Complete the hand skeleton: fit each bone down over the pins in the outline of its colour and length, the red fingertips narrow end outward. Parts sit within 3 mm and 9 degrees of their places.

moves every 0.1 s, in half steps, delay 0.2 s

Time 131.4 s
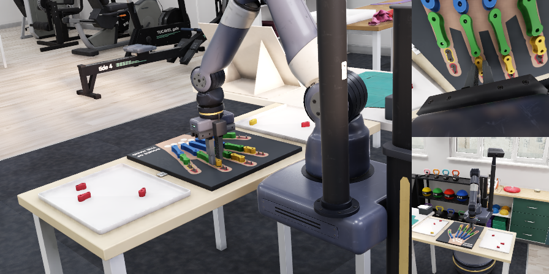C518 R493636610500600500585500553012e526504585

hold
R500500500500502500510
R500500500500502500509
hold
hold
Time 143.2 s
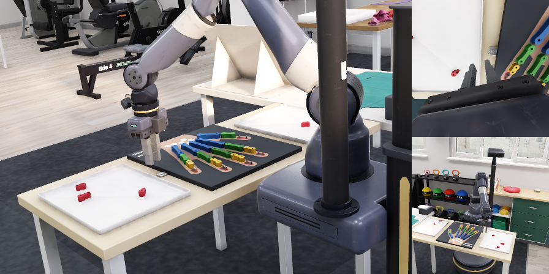C518 R448627598501600501537499593022e507513577

R411498453500420500500
R409500452500420502500
R409506452500420502500
R412510455500422502500
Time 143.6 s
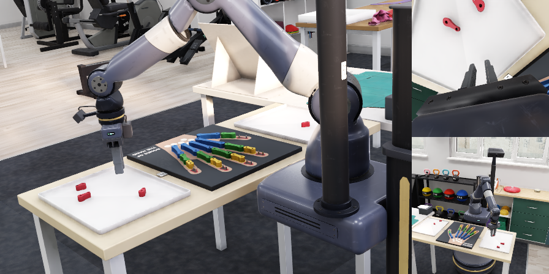C518 R427627588501600501478500598022e496522573

R427518461500434500500
R444524470500450500500
R468522483500472502500
R489514494500490502500
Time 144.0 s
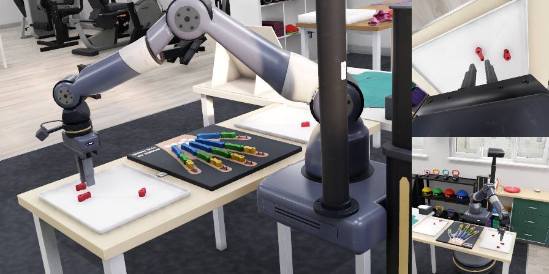C518 R410631580501600501434500575022e485535569

R500504500
hold
hold
R502498500
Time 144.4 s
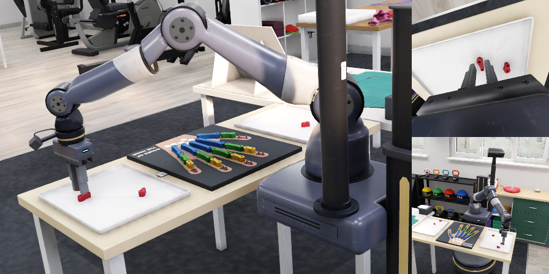C518 R408633579500600501431500572022e483538569

hold
R502504500
R502514500
R502522500
R502524500
R504518501
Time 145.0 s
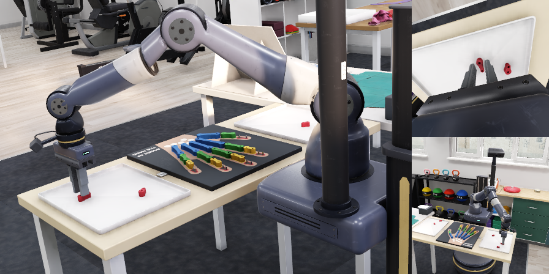C518 R408636579500600501431500572022e483539569

hold
hold
R502498500500498500478
hold
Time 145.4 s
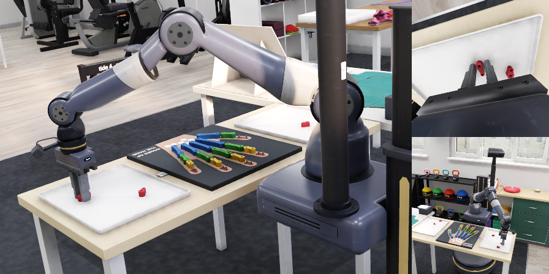C518 R408638579500600501431500572022e482540569

hold
hold
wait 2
R502484498
R502472500
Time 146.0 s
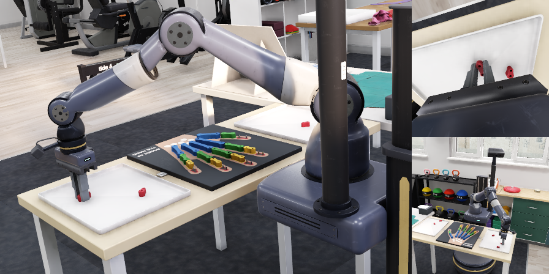C518 R408638579501600501430500572015e482540569

R506460503500502500500
R513456508500504500500
R532458526500512500500
R556466544498518500500
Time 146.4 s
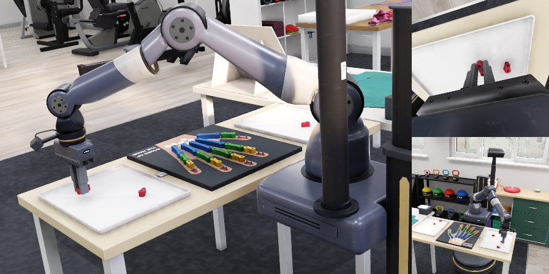C518 R409631580500600501431500573015e485536569

R572480557498524500500
R581492564500528500500
R586498567502528500500
R586498567500528500500
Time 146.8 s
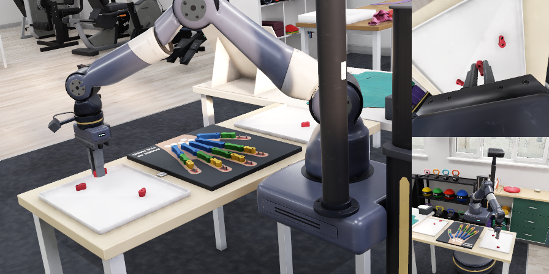C518 R423627591500600500445500583015e494525575

R582498566500528500500
R582498568500528498500
R584498569500528498500
R586498567500528500500
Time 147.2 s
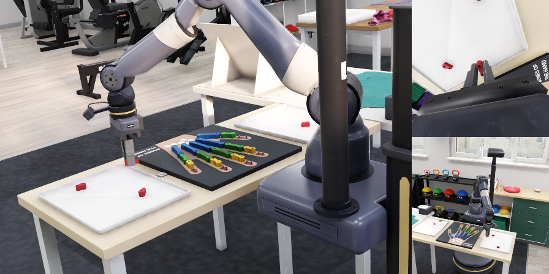C518 R442627605500600500463500593015e504517581

R584498567502528500500
R584498567500528498500
R582498566500528498500
R584498567500528500500
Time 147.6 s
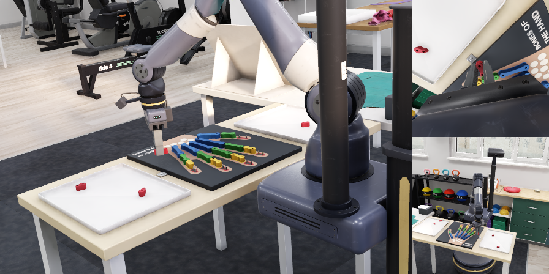C518 R460627619500600500484500599015e513512587

R584500567500528500500
R584500567500528500500
R584498567502528498500
R584498569502528498500
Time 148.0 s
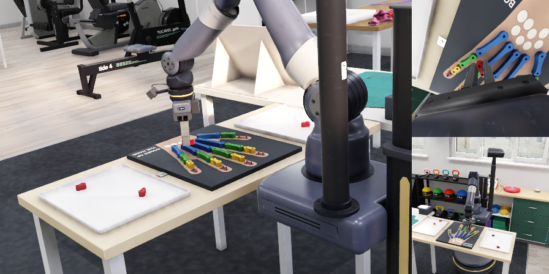C518 R478627633500600499505501600015e522509594

R584498567500528500500
R584500567500528500500
R584504567500528498500
R582510565500528498500
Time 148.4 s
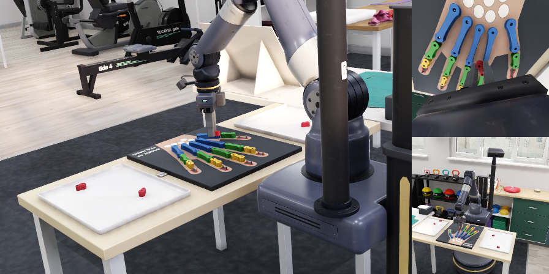C518 R496627648500600499526501597015e531508600

R568514554502524500500
R552518541502518500500
R531518523
R513512508
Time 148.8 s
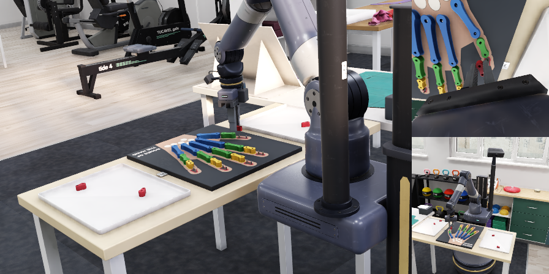C518 R511630659500600500543500590015e537510608

hold
R500500498500502500500
hold
R500500500500500500500
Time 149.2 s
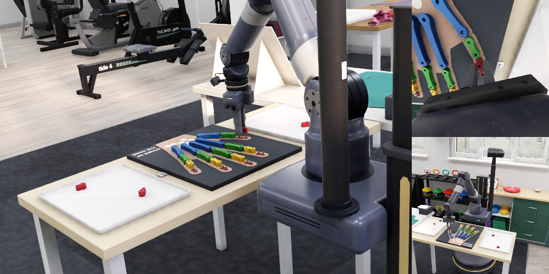C518 R513632660500600500544500590015e537511609

hold
R500504498
R500510498500502500500
R502514498
R502514500
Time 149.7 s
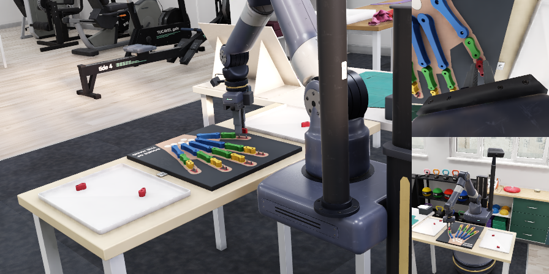C518 R513633660500600500545500589015e537512610

R502514500
R500512500
R500508500
hold
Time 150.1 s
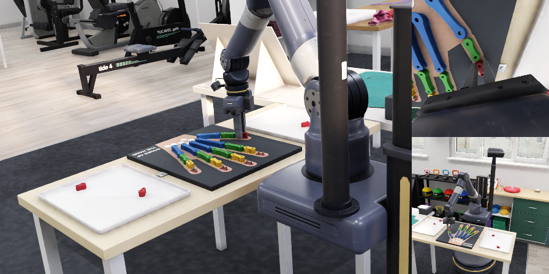C518 R513636660500600500545500589015e536513611

hold
R502500500500500500510
R502500500500500500507
hold
R500498498
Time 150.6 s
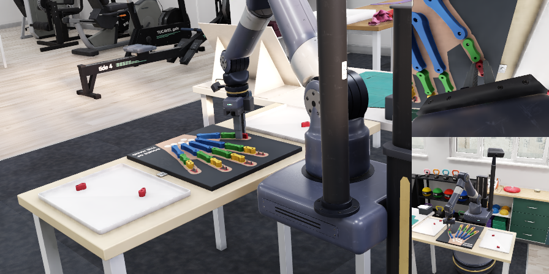C518 R513636660500600500545500589021e536513612

hold
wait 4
R502488500
R502478500
R504470501500504500500
